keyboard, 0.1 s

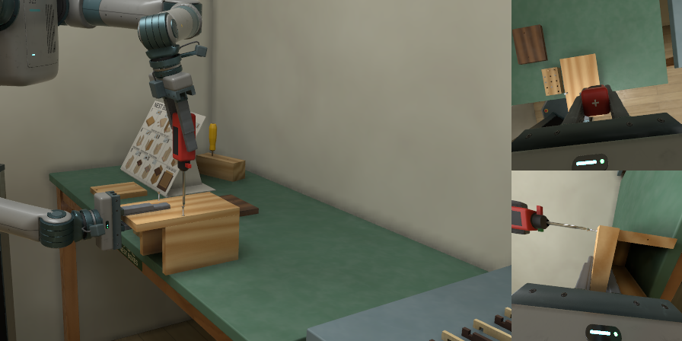R -210 470 1420, 84 0 54, 0 100 0, 18. L -151 288 1373, 22 97 14, 54 0 -84, 42. Base. Camera 599, 1 25 97, 100 -3 0

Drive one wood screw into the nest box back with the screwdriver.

R> x18 L> f3 x10
